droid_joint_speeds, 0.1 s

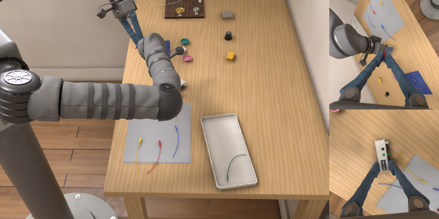R joints 74 36 -92 98 -144 87 41, 580 -154 821, 26 0 -97, 0 -100 0, 27. L joints 88 29 -89 95 -93 66 -137, 539 -53 1006, 0 -61 -79, 0 79 -61, 2. Camera -94 -1005 1872, 41 54 -73, 76 -64 -5

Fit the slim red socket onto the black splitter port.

[0.00, 0.00, 0.00, 0.00, 0.00, 0.00, 0.00, 1.00, 0.00, 0.00, 0.00, 0.00, 0.00, 0.00, 0.00, 1.00]
